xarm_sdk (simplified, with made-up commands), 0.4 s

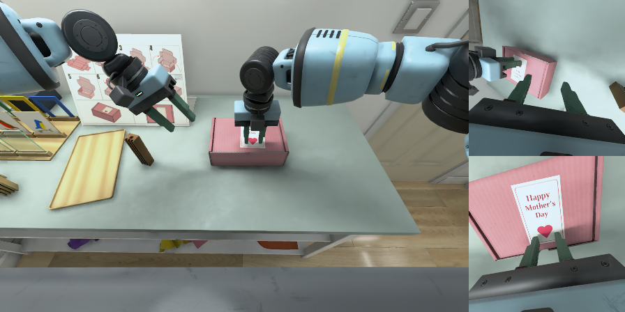R 553 -58 893, 1 -1 -100, 0 -100 1, 31. L 528 135 985, -1 -50 -87, 0 87 -50, 60. Base. Head 0 53. Camera 195 0 1284, 60 0 -80, 0 -100 0
right.set_servo_cartesian([553.3, -57.7, 893.3, 179.2, -0.8, 0.2])
right.set_gripper_position(239)
left.set_servo_cartesian([527.7, 134.8, 985.3, -150.0, -0.5, 179.6])
left.set_gripper_position(461)
base.move(0.0, 0.0, 0.0)
head.move(-0.1, 53.0)

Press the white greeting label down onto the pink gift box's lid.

right.set_servo_cartesian([553.5, -57.2, 889.4, 179.2, -0.8, 0.2])
right.set_gripper_position(198)
left.set_servo_cartesian([527.7, 134.7, 985.3, -150.0, -0.5, 179.7])
base.move(0.0, 0.1, 0.0)
